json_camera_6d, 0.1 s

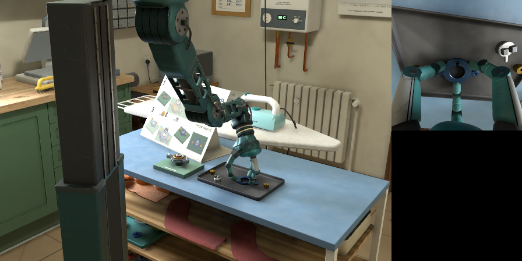R 174 165 1593, -1 94 33, -47 -29 83, 53, tips 0 -34 152, 32 18 152, -29 17 151. Base. Camera 691, 1 -95 -32
{"arm": {"position": [0.174, 0.165, 1.593], "rotation": [-0.882, 0.149, -0.446, -0.471, -0.293, 0.832], "gripper": 0.053, "thumb": [0.000, -0.034, 0.152], "index": [0.032, 0.018, 0.152], "middle": [-0.029, 0.017, 0.151]}, "base": [0.000, 0.000, 0.000]}

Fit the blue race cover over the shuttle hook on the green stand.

{"arm": {"position": [0.174, 0.167, 1.593], "rotation": [-0.882, 0.148, -0.447, -0.471, -0.292, 0.832], "gripper": 0.038, "thumb": [0.000, -0.020, 0.147], "index": [0.014, 0.007, 0.146], "middle": [-0.013, 0.008, 0.145]}, "base": [0.000, 0.000, 0.000]}
